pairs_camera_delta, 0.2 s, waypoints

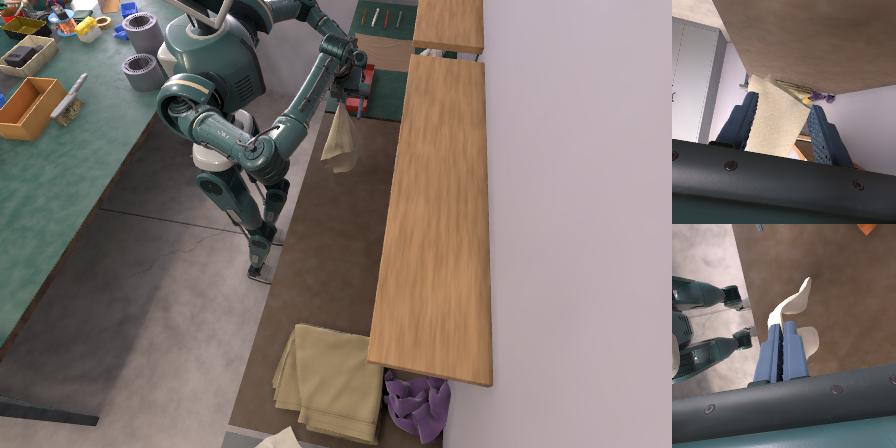R 15 -356 1039, 7 17 98, 98 16 -10, 2. L 56 -414 1401, -15 99 -2, 98 15 -10, 50. Base. Camera 1929, 0 -53 -85

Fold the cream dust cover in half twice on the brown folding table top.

R: position x=+0 y=+0 z=+0 rotation rx=-0.1 ry=-0.2 rz=-0.8 grip=+1 | base forward=+0 left=+0 turn_left=+0.0
